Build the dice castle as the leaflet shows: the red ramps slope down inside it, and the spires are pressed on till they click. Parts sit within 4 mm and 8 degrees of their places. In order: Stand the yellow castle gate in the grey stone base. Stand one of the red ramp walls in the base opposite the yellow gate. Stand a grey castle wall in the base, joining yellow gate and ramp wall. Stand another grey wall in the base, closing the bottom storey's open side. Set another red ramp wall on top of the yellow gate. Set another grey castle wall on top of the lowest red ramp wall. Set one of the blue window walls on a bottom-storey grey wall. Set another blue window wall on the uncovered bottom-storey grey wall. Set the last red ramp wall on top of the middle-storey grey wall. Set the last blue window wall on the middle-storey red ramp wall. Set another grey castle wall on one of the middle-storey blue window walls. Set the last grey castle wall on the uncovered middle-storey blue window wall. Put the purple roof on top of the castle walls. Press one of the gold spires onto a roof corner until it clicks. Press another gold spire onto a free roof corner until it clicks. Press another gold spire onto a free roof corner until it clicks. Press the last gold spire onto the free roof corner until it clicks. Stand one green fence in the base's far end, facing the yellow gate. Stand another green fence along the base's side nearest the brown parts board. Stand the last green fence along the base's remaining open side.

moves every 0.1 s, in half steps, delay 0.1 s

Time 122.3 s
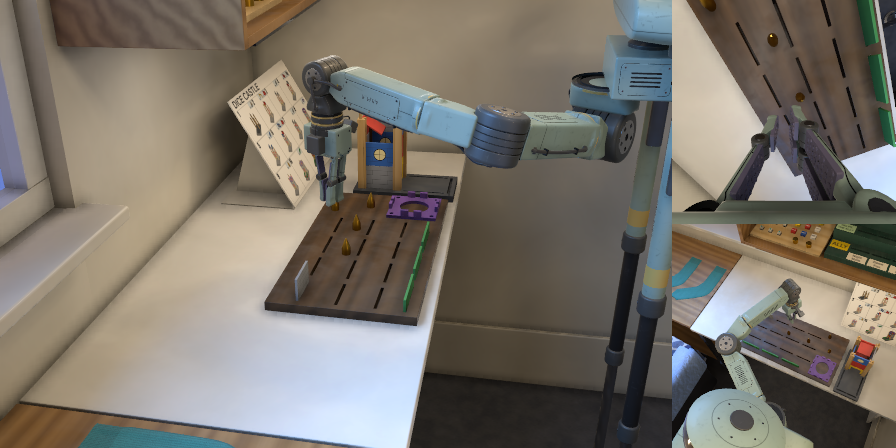C525 R491654613500600501578500438014e565607563

R468534402498468501500
R468536402500468500500
R467536405500470500500
R468536406498470501500
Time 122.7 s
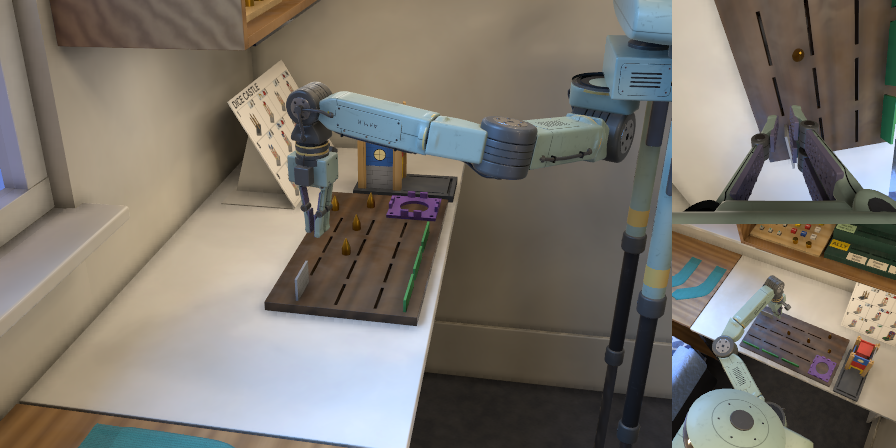C525 R484661592500600501591500458014e567611560

R473528422498476501500
R481520442498482501500
R490510471
hold
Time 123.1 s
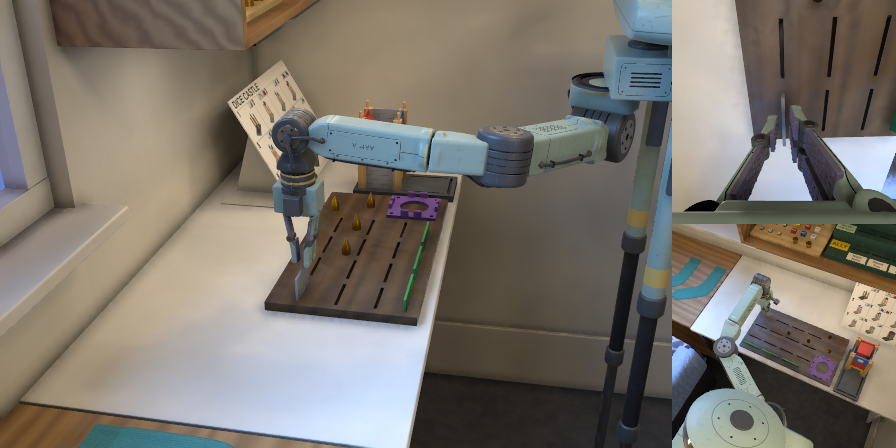C525 R478667575501600501597500475014e566614560

hold
hold
R500508500
R500518500
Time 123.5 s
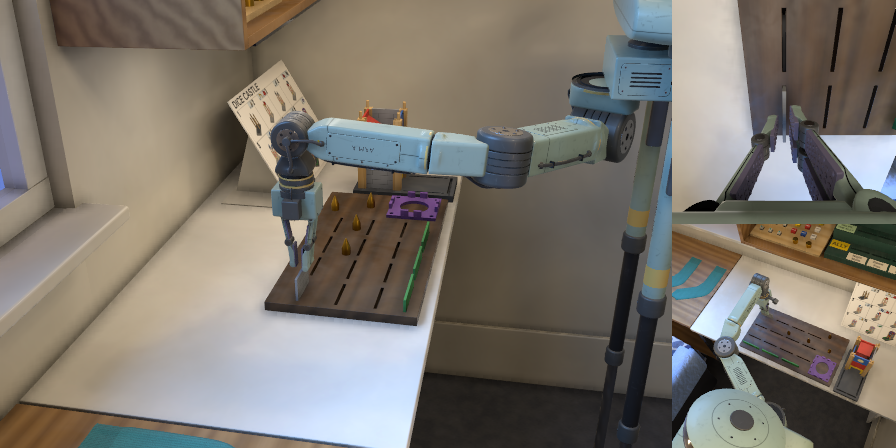C525 R477668574500600500597500475014e566614560

R500524500
R500522500
R500514500
hold
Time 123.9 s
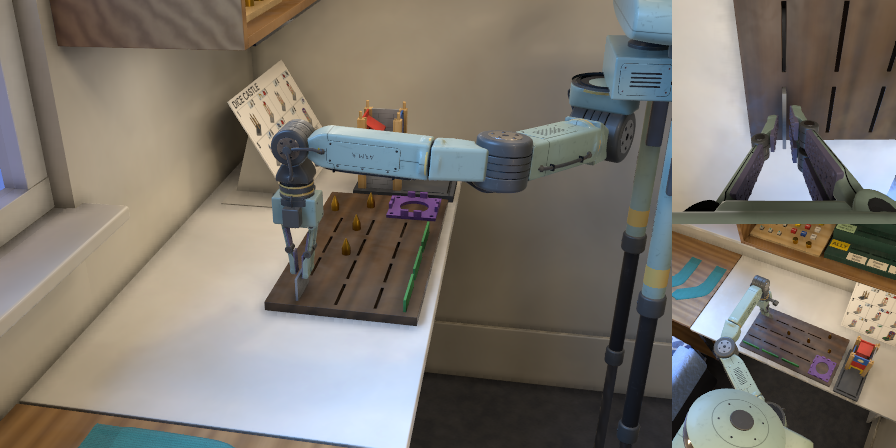C525 R477672574500600500597500475014e566616559

hold
R500498500500498500486
hold
R500500500500500500500
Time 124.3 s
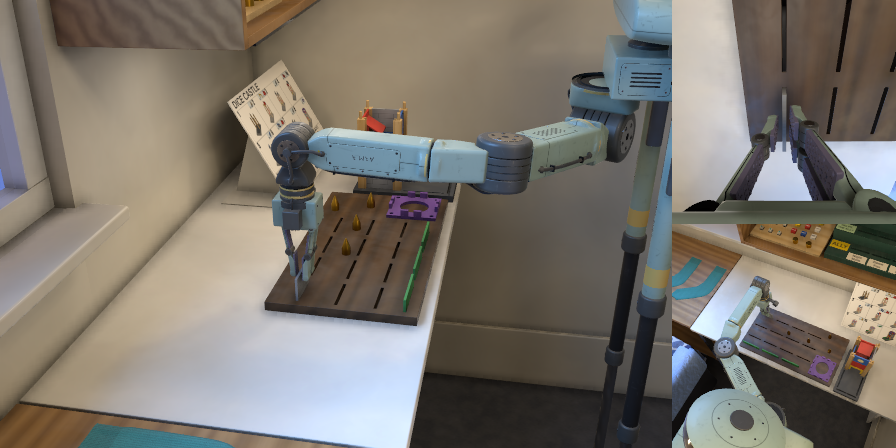C525 R477673574500600500597500476013e566617559

hold
hold
hold
hold
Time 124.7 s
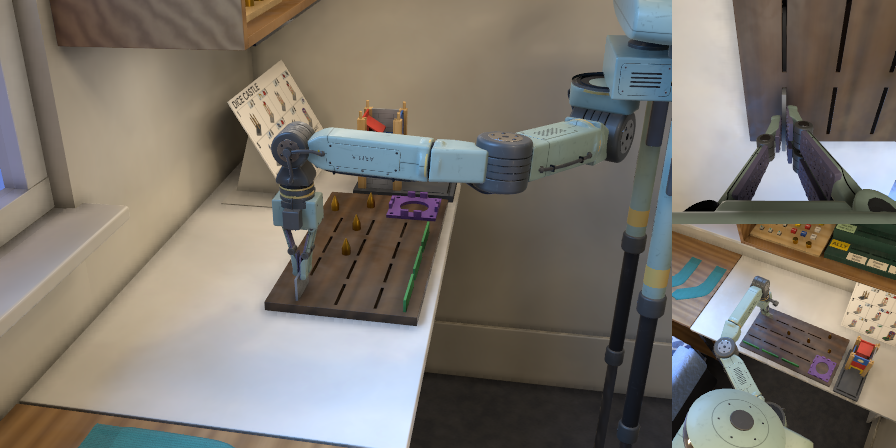C525 R477673574500600500597500476004e566617559

hold
R499496498
R499474498
R501450502
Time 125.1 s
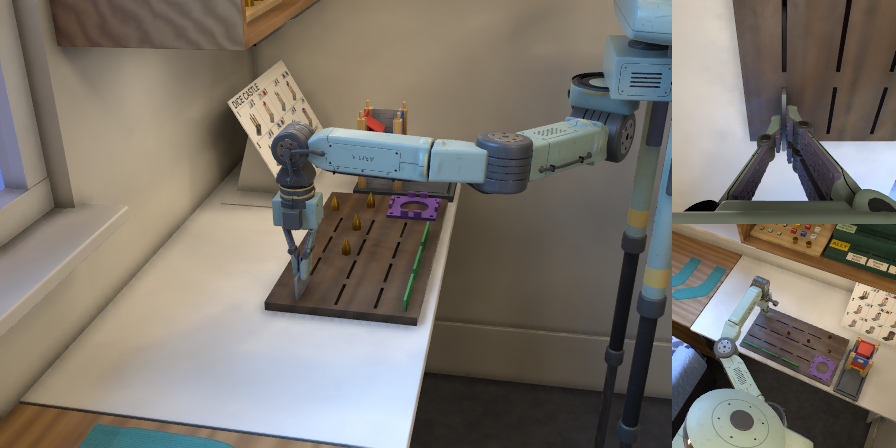C525 R477672574500600500597500476004e566616559

R503426510498504501500
R507418521498508501500
R517424550498518501500
R529440577497528499500
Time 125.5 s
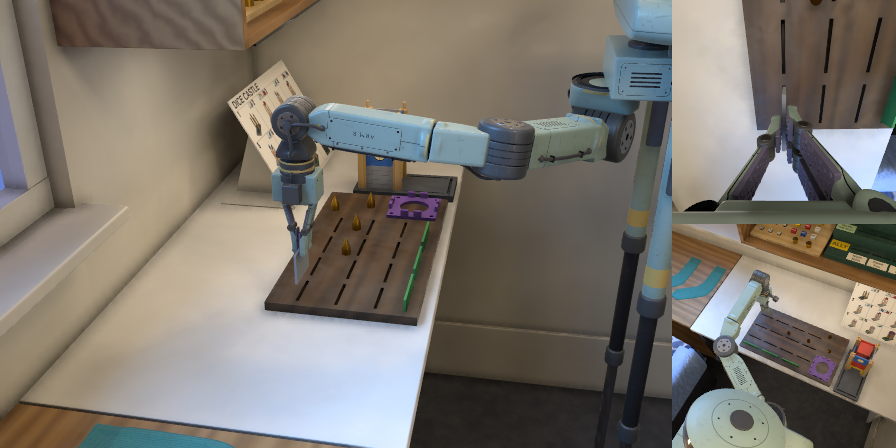C525 R478659576499600499596500473004e567609561

R534456593497534499500
R535464599500536500500
R536468601502538499500
R535468599502536499500
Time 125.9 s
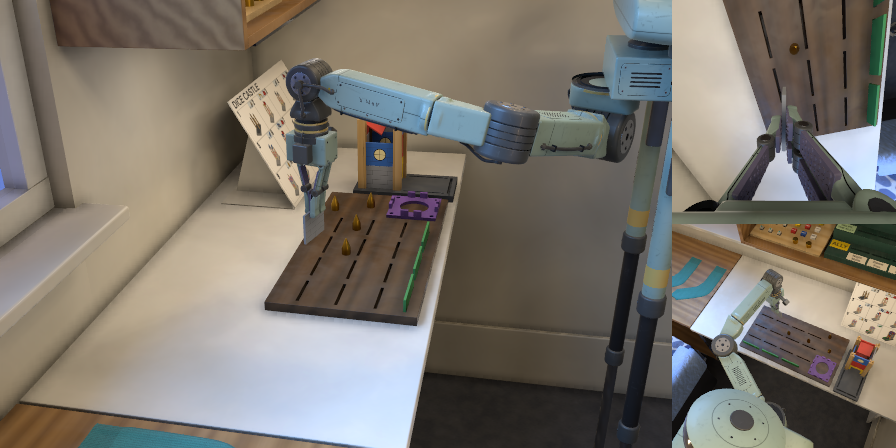C525 R485648595498600498588500452004e568603562

R536466601500536500500
R535464599500536500500
R534460597500536500500
R533460595500536500500
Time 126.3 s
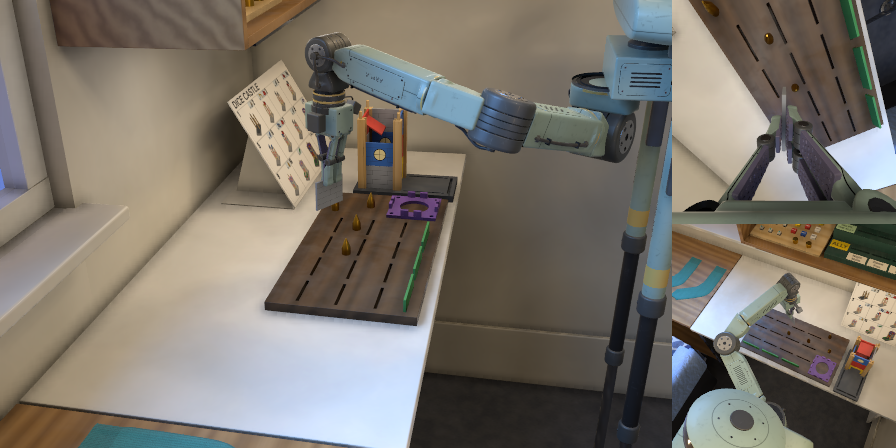C525 R493640616497600498571500430004e566599565

R534460597500536500500
R535460599500536500500
R534460597500536500500
R534460597500536500500
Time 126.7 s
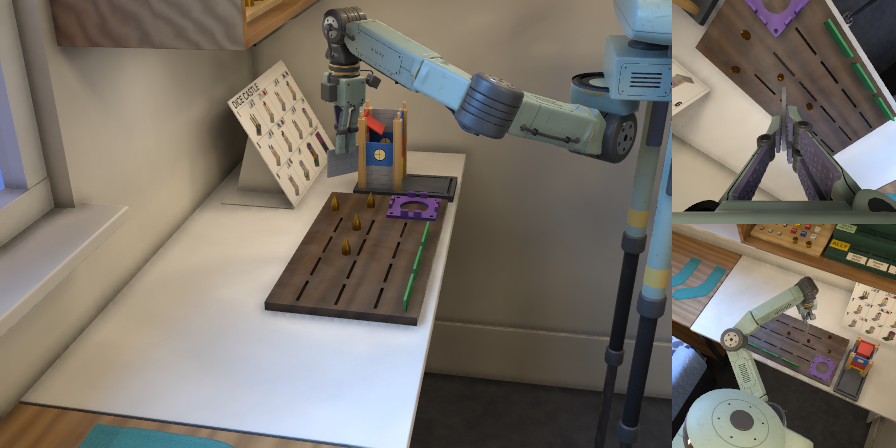C525 R500632637496600498550500414004e561595573

R533462595500536500500
R535464599501536502500
R535464599501536502500
R536466601501536502500
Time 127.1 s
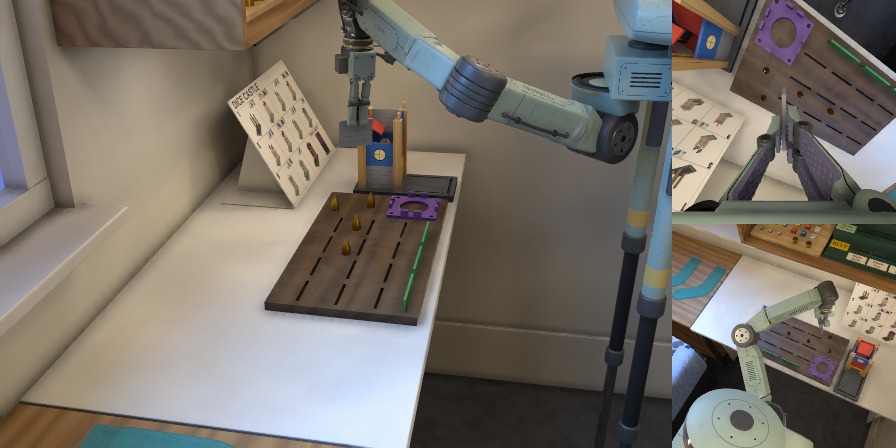C525 R508624657495600499526500403004e556590585

R536470601501536502500
R534476602501536502500
R535484603501536502500
R533494600501534502500
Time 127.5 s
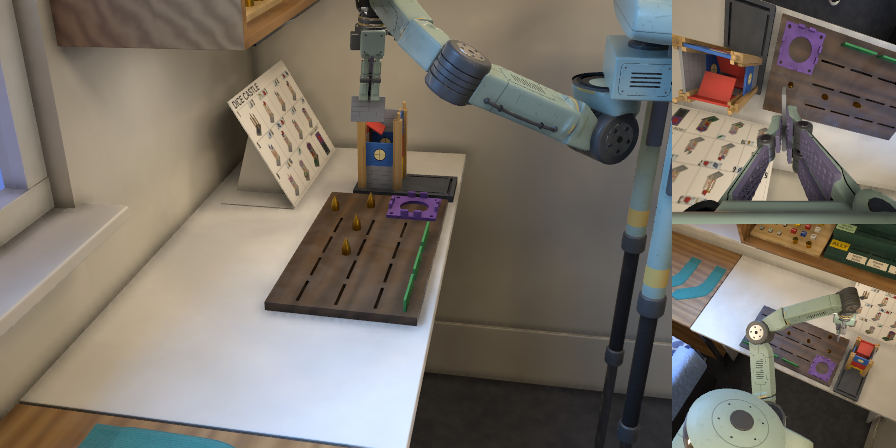C525 R516617679494600500499500400004e551587600

R529502586501528502500
R520506561501518502500
R511506530500510500500
hold
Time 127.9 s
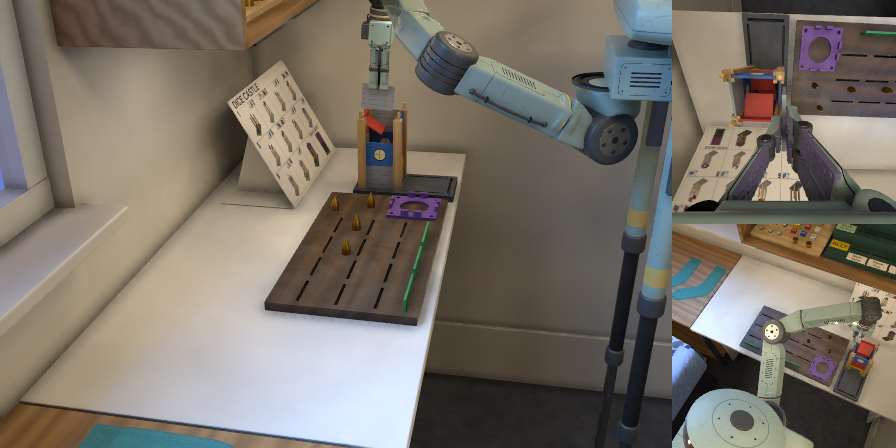C525 R522617697493600501479500402004e549586614

hold
hold
R500520500
R503538501501500502500
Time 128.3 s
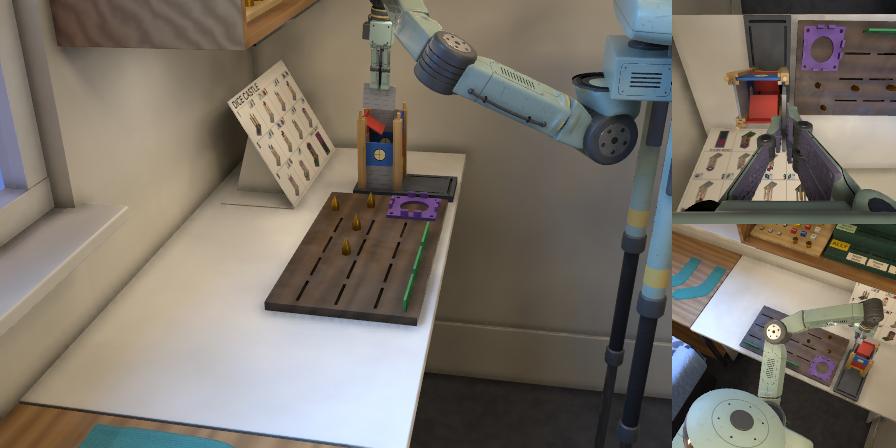C525 R522617698494600501477500403004e549587615

R504540500
R506526499502500499500
R500518500500500491500
R492512502497500486500
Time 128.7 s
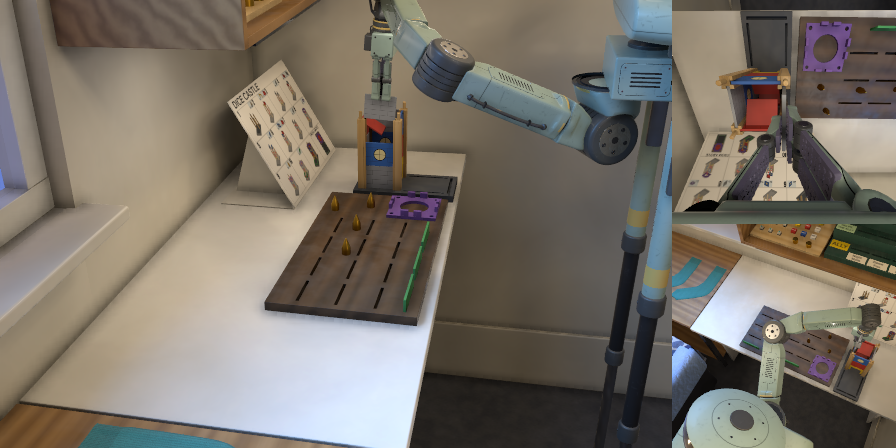C525 R523624698493600502477500403004e547590613

R494508501496500488500
R498502501
hold
hold
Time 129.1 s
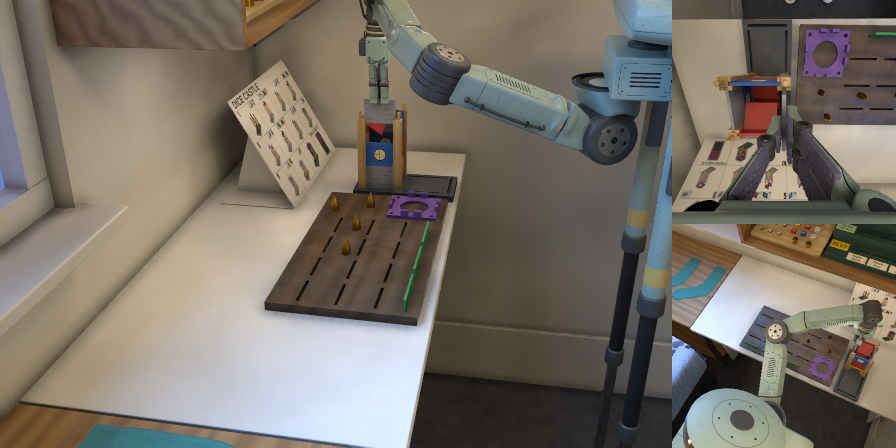C525 R522626698500600500477500403004e546592615

R500524500
R500548500
R497562499
R497556499
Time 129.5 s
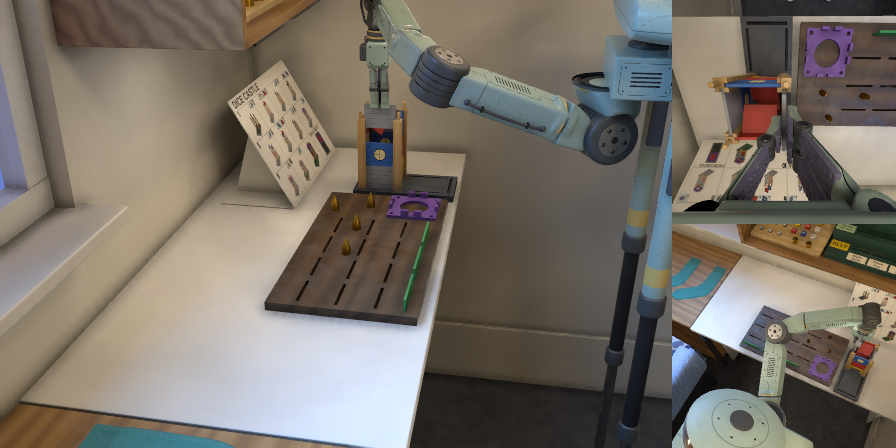C525 R522631698499600500477500403004e546594614

R500532500
R500510500
hold
R500500500
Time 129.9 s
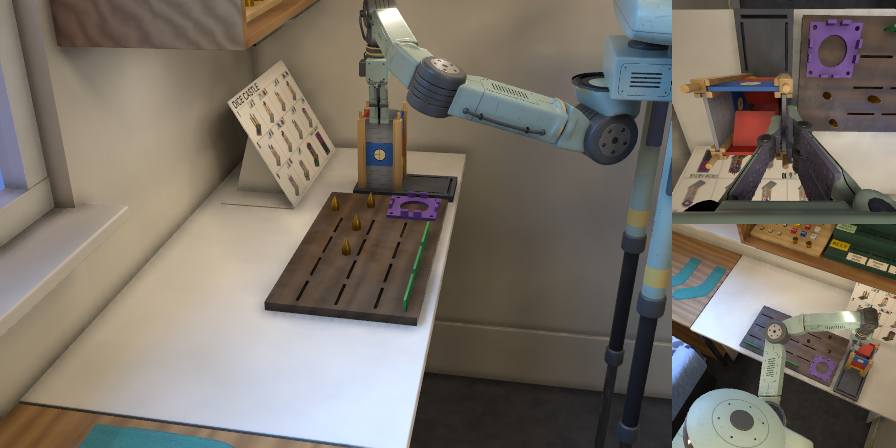C525 R522638698500600500477500403004e544598613

R500500500500500500510
R500500500500500500508
hold
hold
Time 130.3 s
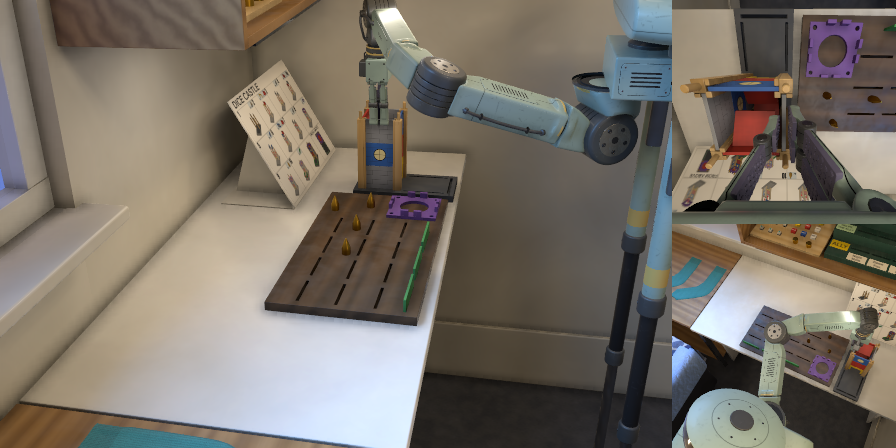C525 R522639698500600500477500403014e544598613

R500496500
R500478500
R502456499500500500540
R509442491500502500540
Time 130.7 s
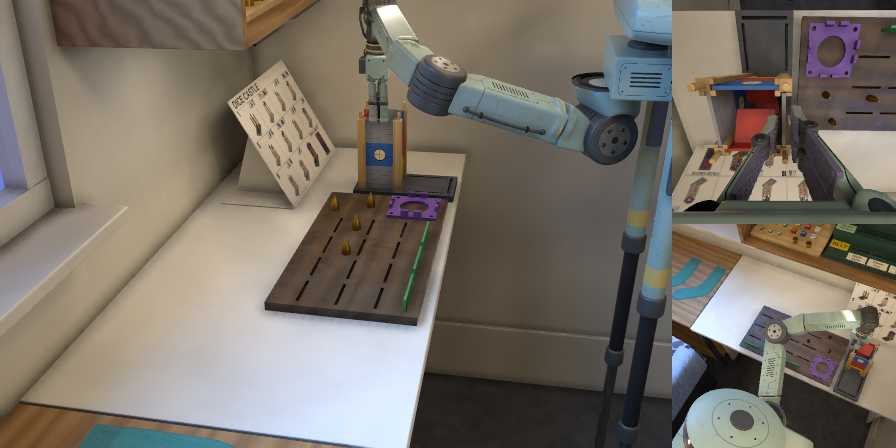C525 R522635698500600500477500403014e545597613

R519440479500502500540
R535460455500504500540
R549486434500506500540
R550516422500506500540
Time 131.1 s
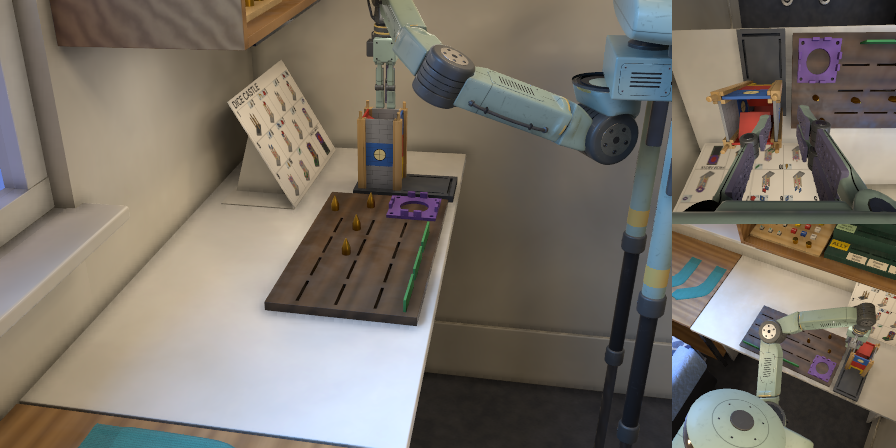C525 R528625691499600501475500403038e547592609

R544540423499504498540e519518414
R531566433499504498540
R517586446499502498540
R508596467499500498540
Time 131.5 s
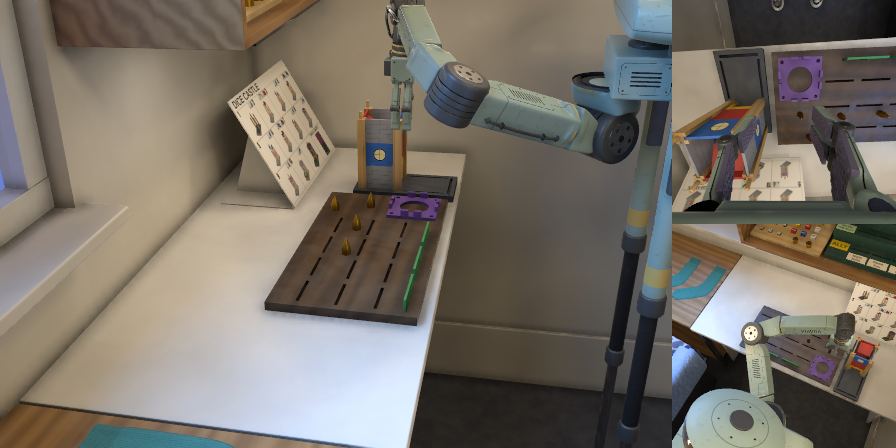C525 R536636676499600501471500404073e551596591

R503600480499500498540
R506602486499500498533
R510600484500498500500
R515596477500496500500
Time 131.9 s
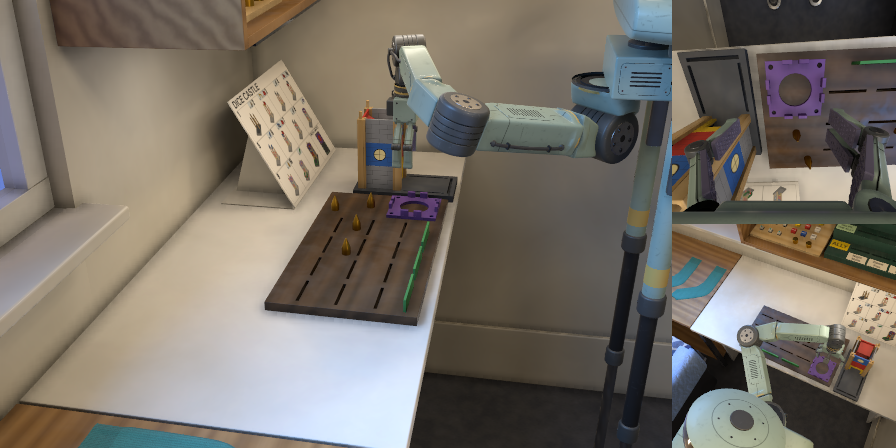C525 R537657672500600500472500404108e551607584

R518590470500494500500
R517574471
R511552478500498500500
R506528490
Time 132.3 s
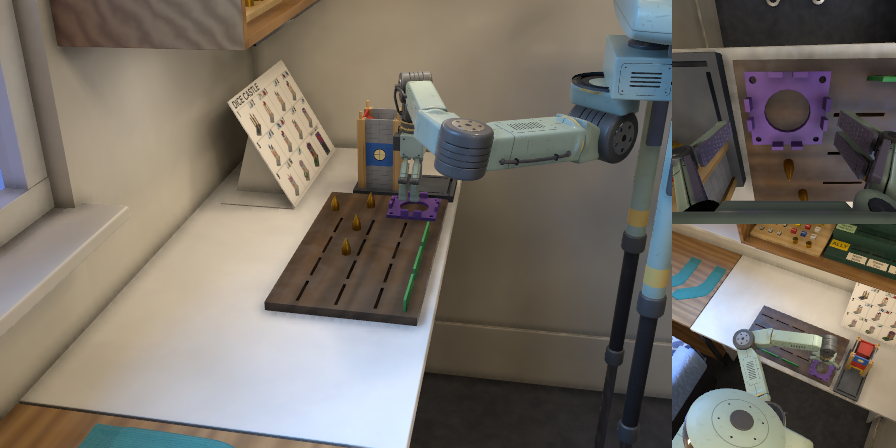C525 R540675666500600500475500403120e553616577

R503508496
hold
R500500500
R498502501
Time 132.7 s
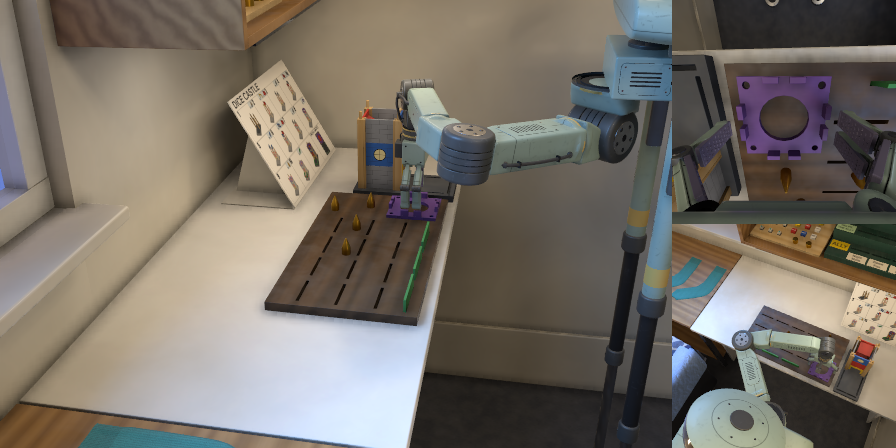C525 R541677665500600500475500403120e553618575

R498514501
R498526501
R498532501
R500530500
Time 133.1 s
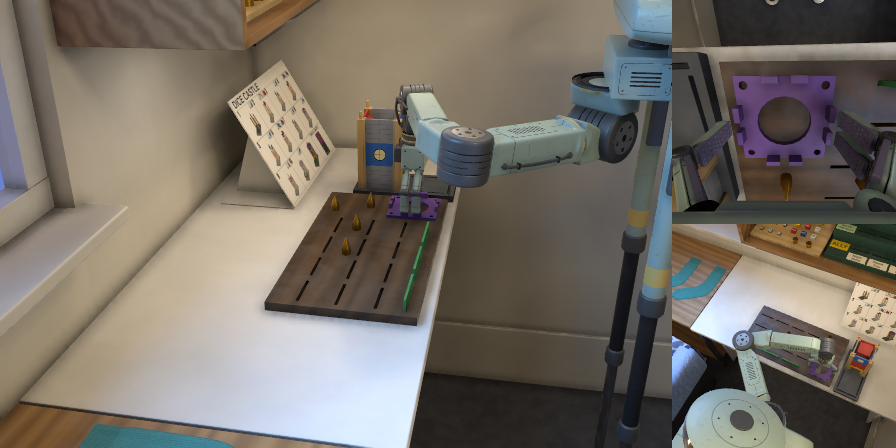C525 R540681665500600500475500403120e553619575

R500518500
hold
R500500500
R500500500500500500460
R500500500500500500460
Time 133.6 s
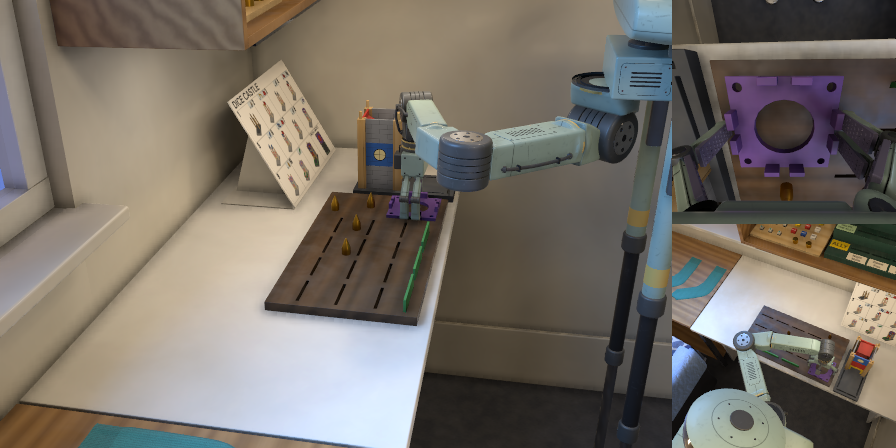C525 R540684665500600500475500403120e553621575

R500500500500500500460
R500500500500500500460
R500500500500500500490
R500500500500500500490
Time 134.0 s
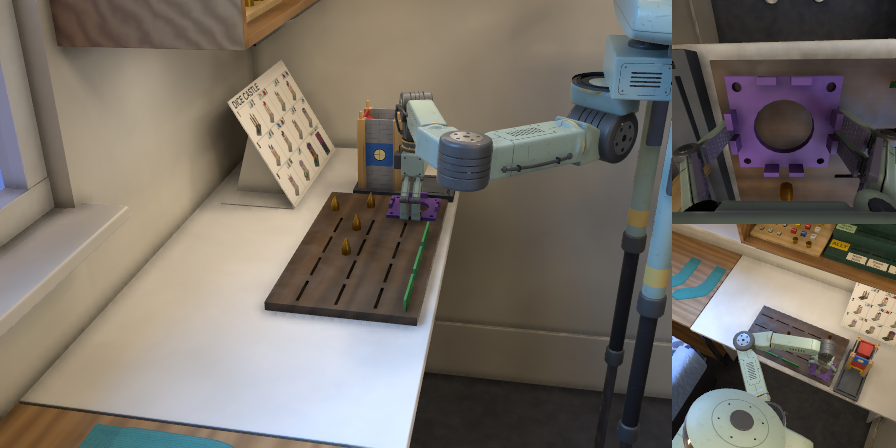C525 R540684665500600500475500403114e553621575

R500496500500500500490
R500476500
R500448500
R499418498
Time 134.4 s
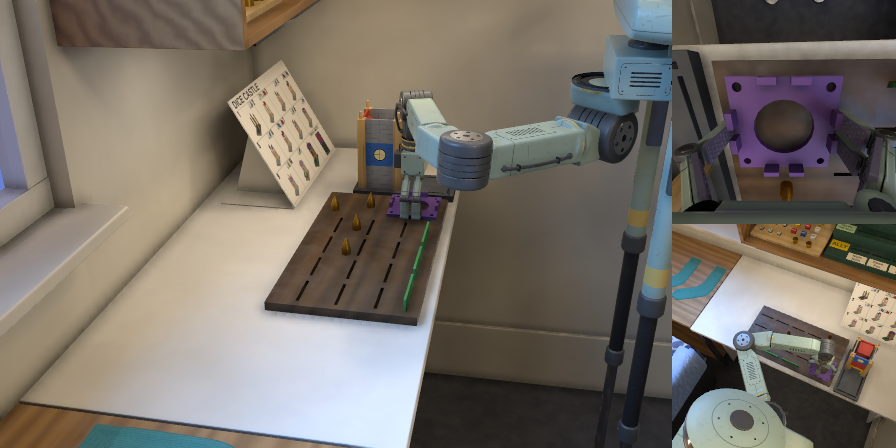C525 R540682665500600500475500403113e553620575

R499398498
R499392498
R500388500
R498388501
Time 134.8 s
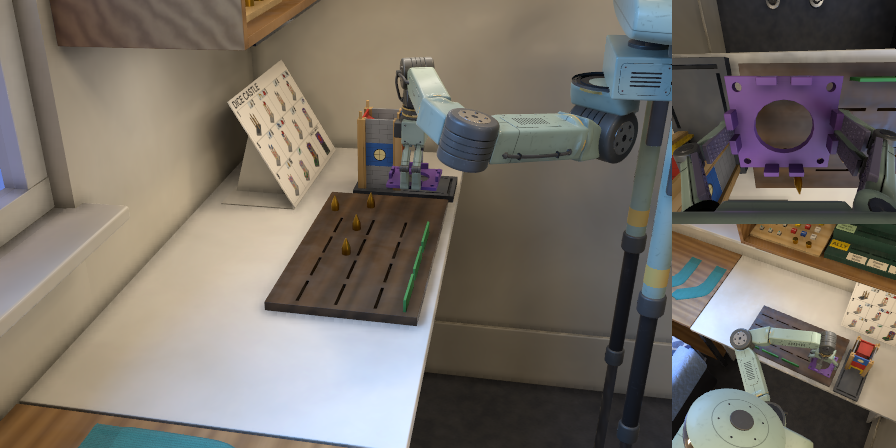C525 R540662665500600500475500403113e554610576

R496390505
R489398519
R483412538
R471440567
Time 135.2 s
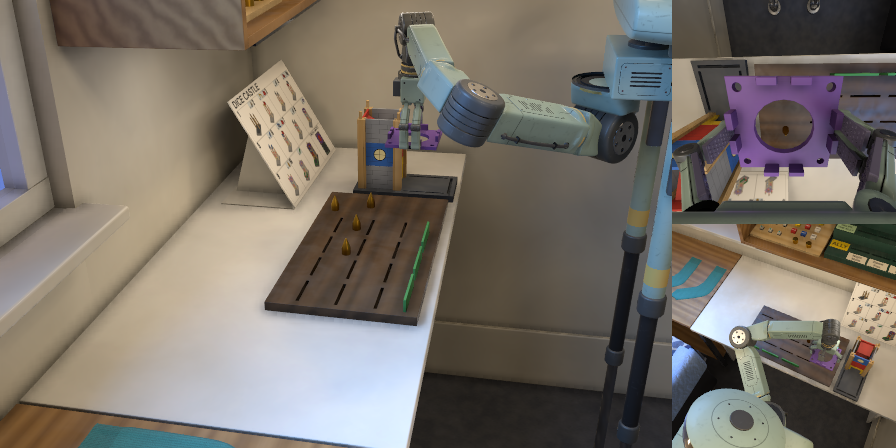C525 R539639666500600500475500403113e555599580

R464466591500498500500
R461490603
R462502605501498502500
R464508604
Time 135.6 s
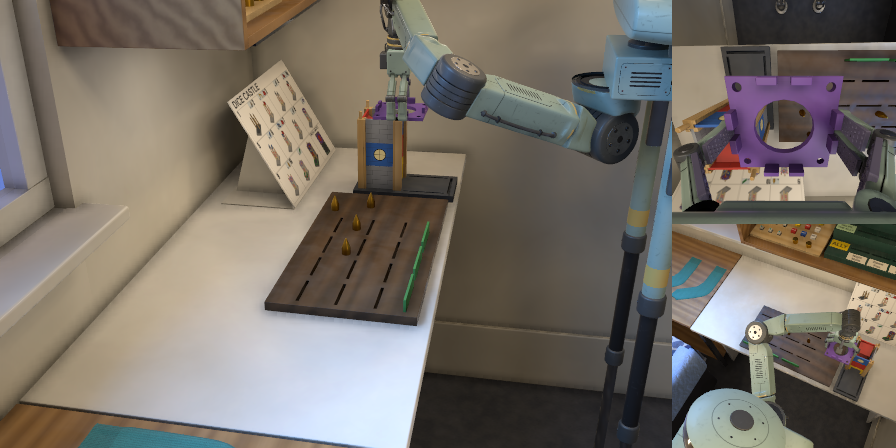C525 R533630684501600500476500403113e549593598

R465512601
R472514589501498502500
R478512567
R487508536
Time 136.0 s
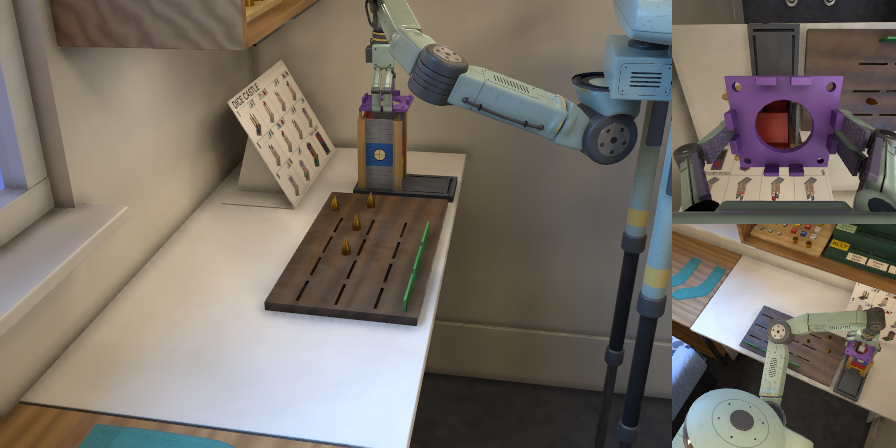C525 R526632704501600499476500403113e545593619

R495504512
hold
hold
R499506498
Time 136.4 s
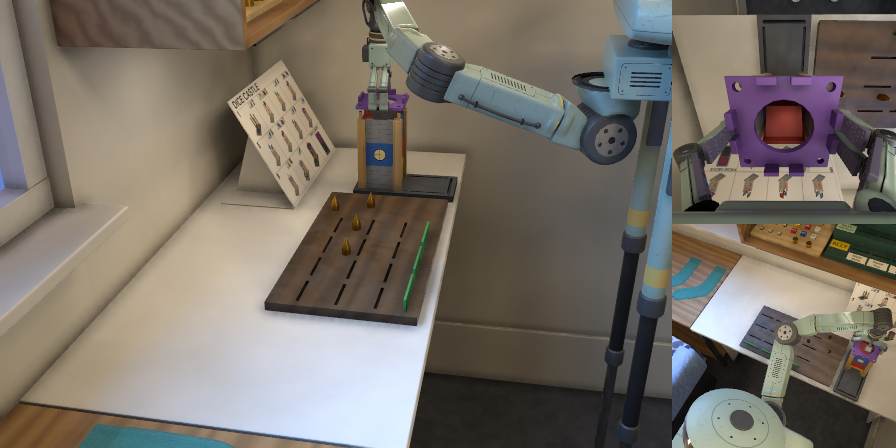C525 R524632709500600500477500403113e545594624

R499510498
R500514500
R500516500
R500518500
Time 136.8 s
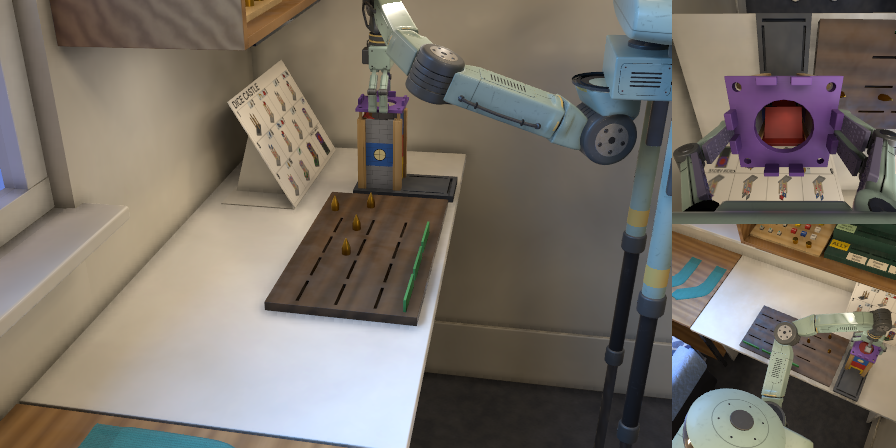C525 R524634709500600500477500403113e545594624

R500518500
R500516500
R500512500501500502500
R500506500
